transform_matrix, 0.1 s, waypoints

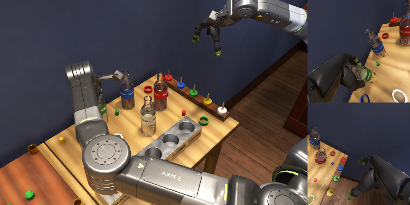R 570 -108 246, 0 0 -100, 100 0 0, 96, tips 15 -12 123, 23 106 124, 6 106 125, -10 40 66, -21 39 60. L 671 292 110, -1 0 -100, -89 46 0, 45, tips 16 -17 124, 24 -76 125, 6 -76 125, -10 -40 64, -21 -39 58. Base. Camera -27 530 775, 60 -41 -69, -56 -83 0
right matrix: 0.000 1.000 -0.003 0.570 1.000 0.000 -0.001 -0.108 -0.001 -0.003 -1.000 0.246; gripper: 0.096; thumb: 0.015 -0.012 0.123; index: 0.023 0.106 0.124; middle: 0.006 0.106 0.125; ring: -0.010 0.040 0.066; little: -0.021 0.039 0.060
left matrix: -0.460 -0.888 -0.006 0.671 -0.888 0.460 -0.003 0.292 0.006 0.004 -1.000 0.110; gripper: 0.045; thumb: 0.016 -0.017 0.124; index: 0.024 -0.076 0.125; middle: 0.006 -0.076 0.125; ring: -0.010 -0.040 0.064; little: -0.021 -0.039 0.058
base: 0.000 0.000 0.000

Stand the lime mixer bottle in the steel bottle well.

right matrix: 0.000 1.000 -0.002 0.570 1.000 0.000 -0.001 -0.108 -0.001 -0.002 -1.000 0.245; middle: 0.005 0.106 0.125
left matrix: -0.460 -0.888 0.002 0.636 -0.888 0.460 0.003 0.292 -0.004 0.000 -1.000 0.139; gripper: 0.030; thumb: 0.017 -0.039 0.119; index: 0.023 -0.063 0.123; middle: 0.006 -0.063 0.122; ring: -0.010 -0.040 0.061; little: -0.020 -0.039 0.056
